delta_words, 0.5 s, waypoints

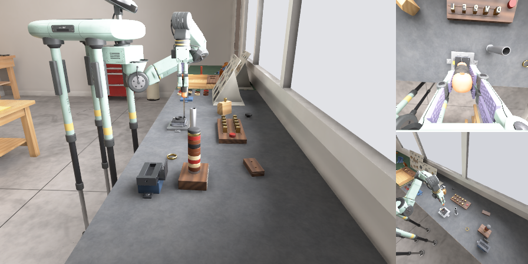R -65 208 1157, 0 100 0, 1 0 -100, 31. Base. Camera 417, 0 36 93, 100 0 0

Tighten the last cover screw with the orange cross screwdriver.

R down 3 near 1 cw 2 close 9 B500500500
